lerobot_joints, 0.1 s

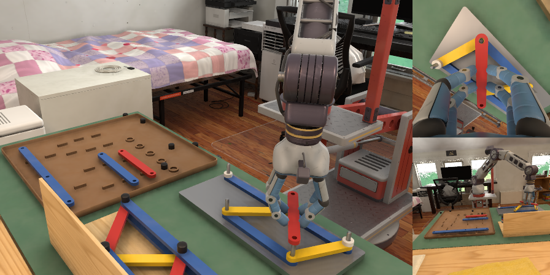R joints -37 48 71 0 60 84, 865 415 72, 0 0 -100, 69 -73 0, 15, tips 18 -14 146, 18 16 146, -18 16 146, -18 -15 146. Torso joints 291. Base. Camera 1381 802 508, -57 -71 -42, -78 62 1
{"j1.pos": -37.0, "j2.pos": 48.3, "j3.pos": 71.4, "j4.pos": -0.1, "j5.pos": 60.3, "j6.pos": 83.8, "grip.pos": 12, "thumb_x.pos": 18.5, "thumb_y.pos": -14.3, "thumb_z.pos": 146.3, "index_x.pos": 18.4, "index_y.pos": 16.4, "index_z.pos": 146.1, "middle_x.pos": -18.4, "middle_y.pos": 15.6, "middle_z.pos": 145.8, "ring_x.pos": -18.4, "ring_y.pos": -15.3, "ring_z.pos": 145.7, "t1.pos": 291.1, "forward.pos": 0.0, "left.pos": 0.0, "turn_left.pos": 0.0}

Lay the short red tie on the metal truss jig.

{"j1.pos": -37.0, "j2.pos": 48.6, "j3.pos": 71.7, "j4.pos": -0.1, "j5.pos": 59.7, "j6.pos": 83.9, "grip.pos": 0, "thumb_x.pos": 18.5, "thumb_y.pos": -3.6, "thumb_z.pos": 141.5, "index_x.pos": 18.4, "index_y.pos": -0.4, "index_z.pos": 139.2, "middle_x.pos": -18.4, "middle_y.pos": 1.0, "middle_z.pos": 139.9, "ring_x.pos": -18.4, "ring_y.pos": -0.9, "ring_z.pos": 139.9, "t1.pos": 291.1, "forward.pos": 0.0, "left.pos": 0.0, "turn_left.pos": 0.0}
